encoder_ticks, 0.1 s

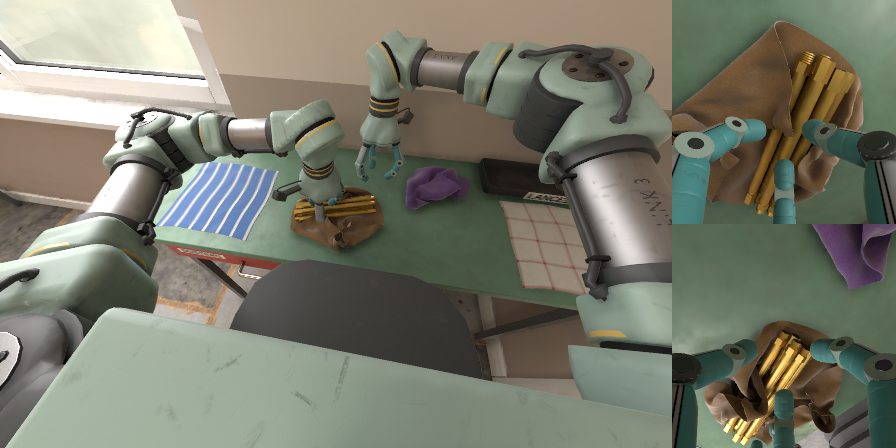R joints 101 5 -107 64 -102 105 6, 550 -12 834, -14 -4 -99, -95 -28 15, 51, tips 0 -33 147, 29 16 146, -29 17 147. L joints 80 30 -80 121 -148 126 112, 438 109 801, 15 4 -99, 37 93 9, 36, tips 0 26 147, 22 -13 147, -23 -13 146. Torso joints 224. Base. Head 10 56. Camera 96 13 1247, 55 10 -83, 17 -99 0
3192,2100,835,2776,892,3247,2117,51,0,-33,147,29,16,146,-29,17,147,2961,2390,1136,3427,363,3477,3326,36,0,26,147,22,-13,147,-23,-13,146,224,0,0,2048,2161,2684

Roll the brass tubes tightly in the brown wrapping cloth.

3180,2059,828,2704,893,3252,2086,51,0,-33,147,30,17,147,-29,17,147,2962,2389,1110,3454,328,3471,3450,36,0,26,146,22,-13,147,-23,-13,147,225,0,0,2048,2160,2684
